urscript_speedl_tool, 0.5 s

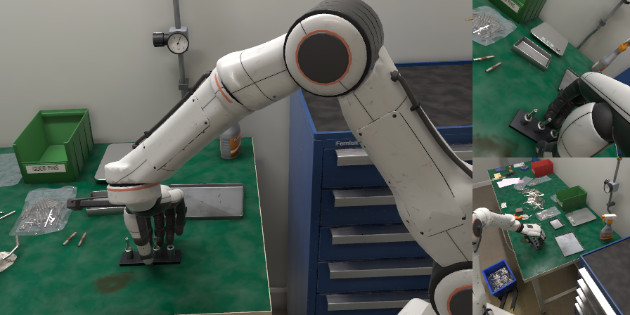R -208 679 871, 0 100 4, -1 -4 100, 38, tips 21 35 177, 30 94 178, 6 95 178, -17 95 173, -39 98 155. Camera 713, -2 47 88, 100 4 0

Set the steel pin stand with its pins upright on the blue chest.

speedl(in_tool([0.000, 0.000, 0.003, 0.00, 0.00, 0.00]), a=5)
rq_move(208)
set_thumb([0.000, 0.012, -0.001])
set_index([0.000, -0.010, 0.000])
set_middle([0.000, -0.012, 0.000])
set_ring([0.000, -0.010, 0.000])
set_little([0.000, -0.010, 0.000])
